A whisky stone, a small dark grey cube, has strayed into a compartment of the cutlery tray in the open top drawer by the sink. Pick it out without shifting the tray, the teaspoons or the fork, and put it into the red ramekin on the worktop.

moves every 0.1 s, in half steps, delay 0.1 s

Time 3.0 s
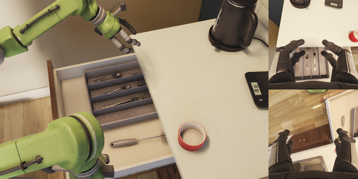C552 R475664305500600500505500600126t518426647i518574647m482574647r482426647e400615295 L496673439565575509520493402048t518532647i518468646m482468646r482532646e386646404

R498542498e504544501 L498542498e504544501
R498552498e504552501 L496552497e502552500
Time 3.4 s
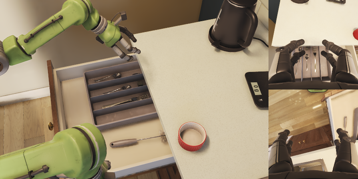C552 R475674305500600500505500600126t518426647i518574647m482574647r482426647e400625295 L496683439565575509520493402048t518532647i518468646m482468646r482532646e386655404

R496552497e502552500 L496550497e502548500
R496546499e504548501 L496544497e502548500
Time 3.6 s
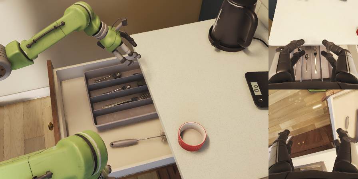C552 R475680305500600500505500600126t518426647i518574647m482574647r482426647e400630295 L496689439565575509520493402048t518532647i518468646m482468646r482532646e386660404

R496544499e504546501 L498544498e504546501
R498544498e504546501 L498542498e504544501
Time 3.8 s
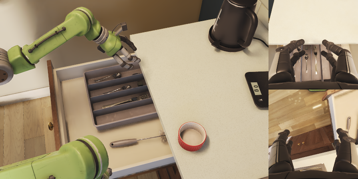C552 R475685305500600500505500600126t518426647i518574647m482574647r482426647e400636295 L496694439566575509520493402048t518532647i518468646m482468646r482532646e386665404

R498546498e504546501 L498546498e504544501
R496546497e502546500 L498544498e504546501
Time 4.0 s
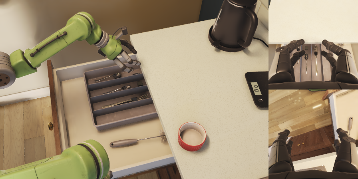C552 R475690305500600500505500600126t518426647i518574647m482574647r482426647e400640295 L496699439565575509520493402048t518532647i518468646m482468646r482532646e386670404

R496544497e502546500 L496544499e504546501
R496544497e504546501 L496542499e502546500
